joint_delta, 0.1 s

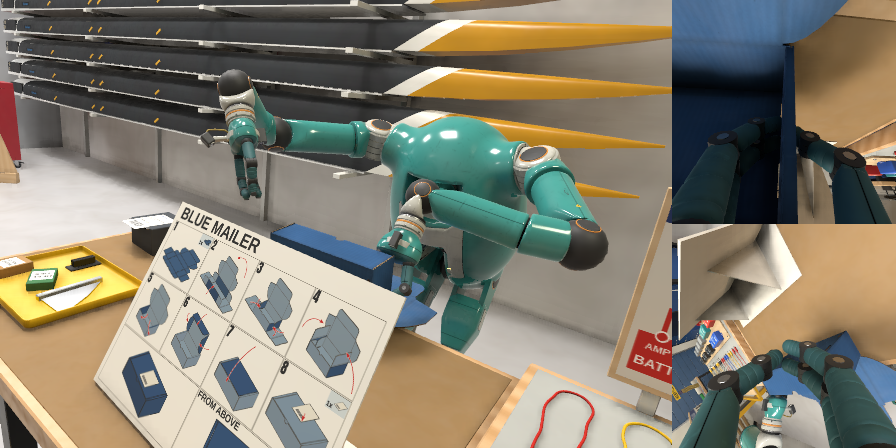R joints 100 55 -40 69 -84 83 -21, 668 -137 254, 24 55 -80, -46 -66 -59, 0, tips 0 -10 145, 12 7 147, -12 5 146. L joints 84 52 -56 117 -141 92 168, 574 122 84, 62 4 -78, -5 100 1, 4, tips 0 12 144, 12 -8 144, -12 -9 144. Torso joints 400. Base. Camera 1250 510 465, -77 -57 -29, -62 78 10

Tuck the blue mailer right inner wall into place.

R559456459400488578361500t500507497i500495498m500496499 L534482536394643510420496t500482491i500514493m500509496
